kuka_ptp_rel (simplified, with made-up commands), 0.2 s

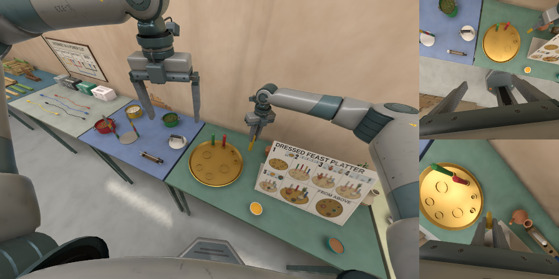R joints 84 31 -94 87 86 -84 38, 658 -175 179, -4 -1 -100, 31 -95 0, 18. L joints 117 38 -88 121 -63 94 -95, 455 148 471, 0 0 -100, 0 -100 0, 128. Torso joints 816. Base. Camera 135 8 739, 66 7 -75, 10 -99 0

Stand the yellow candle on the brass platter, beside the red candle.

R: PTP_REL {A1 -1.48, A2 -5.06, A3 0.04, A4 -3.59, A5 -1.61, A6 1.21, A7 1.72}
R: GRIP(0.0)
